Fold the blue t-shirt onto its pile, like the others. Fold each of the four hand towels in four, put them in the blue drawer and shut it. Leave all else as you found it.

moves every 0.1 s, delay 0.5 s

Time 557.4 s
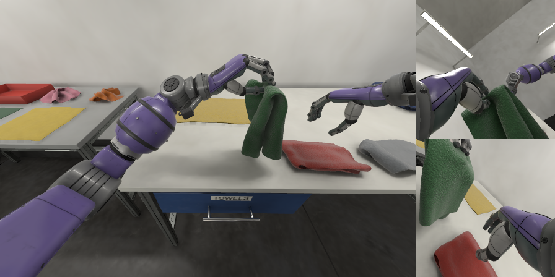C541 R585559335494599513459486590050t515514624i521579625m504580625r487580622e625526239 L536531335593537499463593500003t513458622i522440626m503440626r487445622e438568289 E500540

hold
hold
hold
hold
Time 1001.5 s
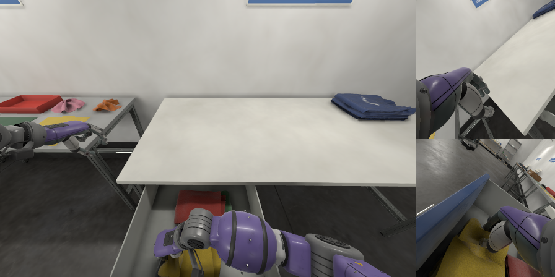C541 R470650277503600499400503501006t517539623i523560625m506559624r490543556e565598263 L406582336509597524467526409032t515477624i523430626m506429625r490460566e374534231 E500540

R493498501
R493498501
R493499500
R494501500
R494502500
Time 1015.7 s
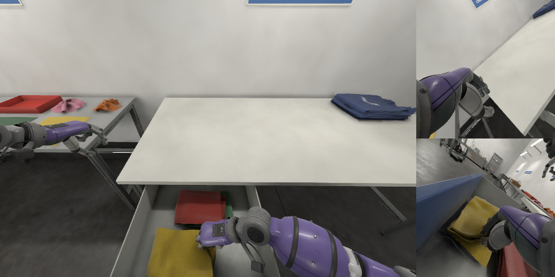C541 R501649283485599501401485508000t517542622i524558625m506556625r490543557e594592247 L406582336509597524467526409032t515477624i523430626m506429625r490460566e374534232 E500540

R502498500499500497500t500494500i500506500m500506500
R502498500499500497500t500499500i500502500m500502500
R502497500500500497500t500493500i500507500m500507500
R502497500500500497500t500498500i500501500m500501500
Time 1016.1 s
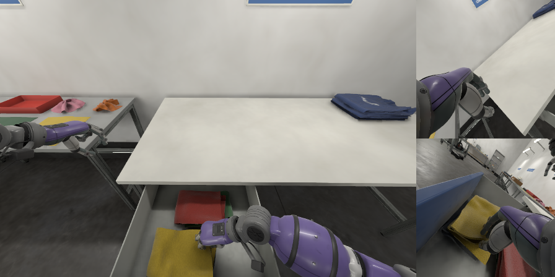C541 R502649283488599501401488508016t515531625i524562625m506563625r490541565e594591247 L406582336509597524467526409032t515477624i523430626m506429625r490460566e374534232 E500540

R502497500500500497500t500493500i500506500m500506500
R502496500500500497500t500498500i500502500m500502500
R501491501500499497500t500495500i500506500m500506500
R501486502t500498500i500502500m500502500
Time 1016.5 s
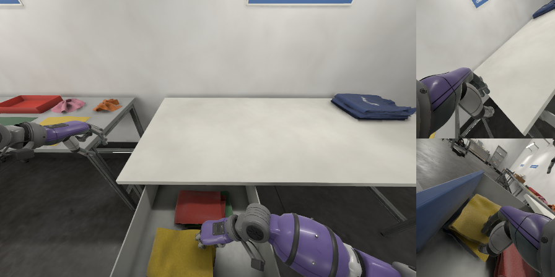C541 R503648283493600500401493508026t515527624i524567625m506567625r490540566e594591248 L406582336509597524467526409032t515477624i523430626m506429625r490460566e374534231 E500540

R501484502499499499500t500496500i500503500m500503500
R501483502499499498500
R501483502i500502500m500502500
R500484501500500499500
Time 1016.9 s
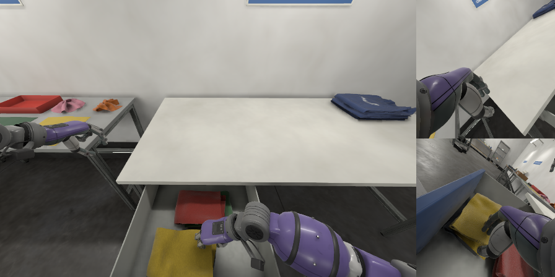C541 R504645283497600500400497507036t515522624i524572625m506572625r490540566e594591250 L406582336509597524467526409032t515477624i523430626m506429625r490460566e374534232 E500540

R500490501500500499500
hold
R500500500
hold
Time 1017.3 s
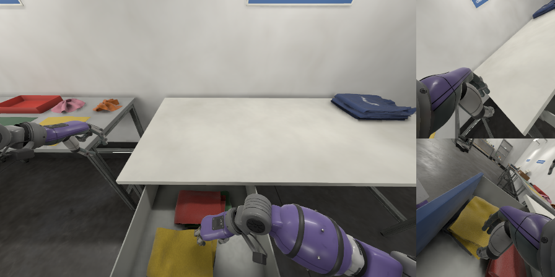C541 R504638284499600499400499506042t514518624i524575625m506575625r490540566e595589252 L406582336509597524467526409032t515477624i523430626m506429625r490460566e374534231 E500540

R501499501t501501500i500499500m500499500
R502491502500504501500
R503483504501507502500t500502500i500498500m500498500
R504479504501509502500t500504500
R504479504500510502500t500502500i500498500m500498500
R504479504500510502500t500503500i500498500
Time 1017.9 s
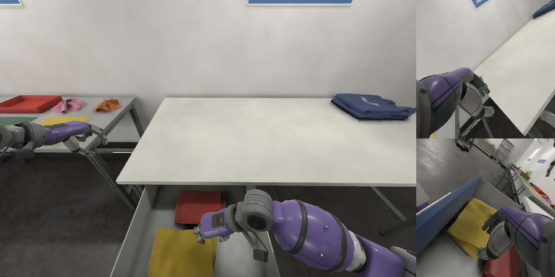C541 R504636284500600499400500506043t514518624i524576625m506576625r490540566e595588253 L406582336509597524467526409032t515477624i523430626m506429625r490460566e374534232 E500540

R504480505501510503500t500508498i500496499m500496499r500500498
R505485506502512503500t499500500i500499500m500499500r500500501
R506492507504515504500t500499500r500500501
R506495507505517504500t500496501
